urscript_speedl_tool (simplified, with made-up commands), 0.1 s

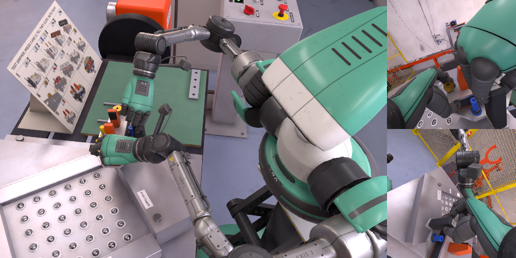R -100 717 677, -24 97 -4, 3 -4 -100, 10, tips 17 26 124, 17 58 127, 7 45 63, -10 43 56, -24 41 51. L -165 760 614, -30 87 38, 95 31 3, 42, tips 17 -18 123, 24 -67 124, 3 -82 129, -10 -43 56, -23 -41 51. Base. Camera 951, 5 73 68, 100 -7 0

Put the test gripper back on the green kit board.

right: speedl(in_tool([0.001, -0.017, -0.005, 0.00, 0.00, 0.00]), a=5)
right: rq_move(255)
right: set_thumb([0.000, 0.000, 0.000])
right: set_index([0.000, 0.000, 0.000])
right: set_middle([0.000, 0.000, 0.000])
right: set_ring([0.000, 0.000, 0.000])
right: set_little([0.000, 0.000, 0.000])
left: speedl(in_tool([0.020, 0.004, 0.008, 0.00, 0.01, 0.03]), a=5)
left: rq_move(183)
left: set_thumb([-0.002, 0.011, 0.012])
left: set_index([0.000, 0.000, 0.000])
left: set_middle([0.000, 0.000, 0.000])
left: set_ring([0.000, 0.000, 0.000])
left: set_little([0.000, 0.000, 0.000])
set_base([0.000, 0.000, 0.00])
